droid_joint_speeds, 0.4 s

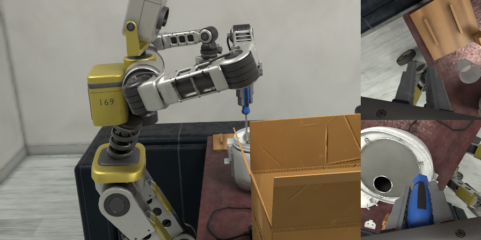R joints 108 29 -87 112 -72 95 -35, 360 -65 320, 3 1 -100, -88 -48 -3, 24. L joints 96 96 -87 127 96 -99 74, 290 391 243, -1 0 -100, 69 -73 0, 15. Torso joints 395. Base. Camera 128 -1618 817, 1 94 -33, 100 -4 -7

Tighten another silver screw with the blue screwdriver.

[0.23, -0.05, -0.24, 0.00, 0.12, -0.16, 1.99, 1.00, 0.00, 0.00, 0.00, 0.00, 0.00, 0.00, 0.00, 0.87, -0.001, 0.000, 0.000, 0.000]
